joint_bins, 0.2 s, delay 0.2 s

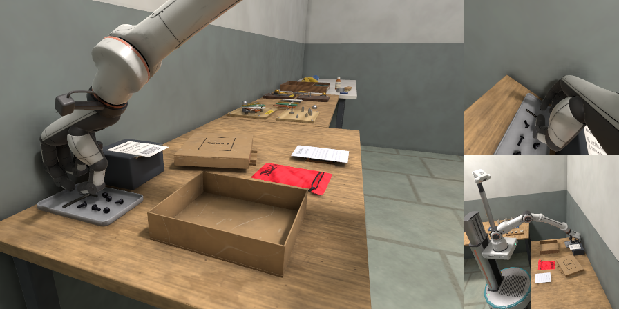R joints -20 62 59 -23 24 16, 855 289 19, 4 -1 -100, 98 21 3, 3, tips 24 49 154, 26 84 156, 9 62 105, -14 57 93, -30 55 84. Torso joints 500. Base. Camera 303 551 283, 54 -78 -33, -82 -57 1

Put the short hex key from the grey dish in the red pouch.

131 129 125 159 130 77 8 128 128 128 128 128 128 128 128 128 128 128 128 128 128 128 128 128 128 128
